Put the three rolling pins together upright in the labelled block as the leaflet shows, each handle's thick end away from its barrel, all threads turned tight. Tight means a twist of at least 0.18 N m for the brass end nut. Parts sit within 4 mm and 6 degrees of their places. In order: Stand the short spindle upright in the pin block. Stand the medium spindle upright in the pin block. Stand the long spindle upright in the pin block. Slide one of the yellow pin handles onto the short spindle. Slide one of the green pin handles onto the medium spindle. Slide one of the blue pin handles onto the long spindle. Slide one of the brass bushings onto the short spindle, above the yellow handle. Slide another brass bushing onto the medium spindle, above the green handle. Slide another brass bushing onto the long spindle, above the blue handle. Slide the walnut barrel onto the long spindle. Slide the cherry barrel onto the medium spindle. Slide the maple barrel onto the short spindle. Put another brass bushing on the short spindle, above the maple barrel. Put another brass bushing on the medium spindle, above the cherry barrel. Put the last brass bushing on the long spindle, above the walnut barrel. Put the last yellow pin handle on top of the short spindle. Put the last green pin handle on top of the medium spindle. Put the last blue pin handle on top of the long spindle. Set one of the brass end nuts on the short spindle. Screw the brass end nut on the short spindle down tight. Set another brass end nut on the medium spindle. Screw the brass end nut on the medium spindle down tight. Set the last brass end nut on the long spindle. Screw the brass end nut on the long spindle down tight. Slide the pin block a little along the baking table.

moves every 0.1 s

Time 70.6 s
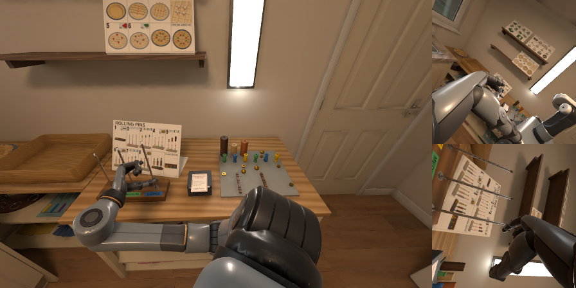C534 R437602356562524574434466567061t517495624i529602624m506544575r487541566e507624307 L440509177567525570572500431096t517513622i529394623m506393625r482393621e424587132 E438534

Rt500492498i500503499
hold
hold
R510503507501500503500t500504501i500497501
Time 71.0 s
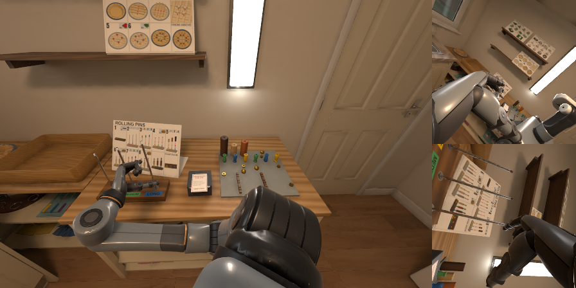C534 R437602355562524574434466567071t517487622i529605624m506544575r487541566e507624307 L440509177567525570572500431096t517513622i529394623m506393625r482393621e424587132 E438534

R521507515502500507500t500513502i499488502
R532511522503501511500t500518501i498484501
R538513526504501514500i499487500
R539513527505500517500t500512500i499490500
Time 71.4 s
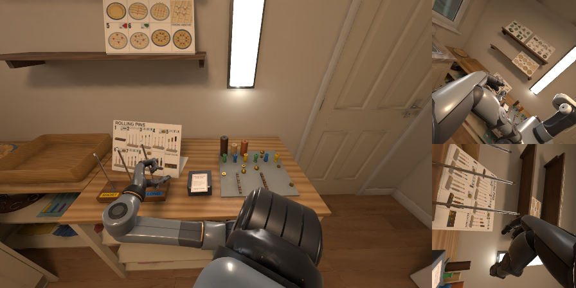C534 R450606364559530575441453565046t517504623i527589625m506544575r487541566e521626308 L440509177567525570572500430096t517513622i529394623m506393625r482393621e424587132 E438534

R537512526505500518500t500512500i499488500
R536511525504500518500t500508500i499488500
R534511523504499518500t500505500i499490500
R532511522504499519500e536492496
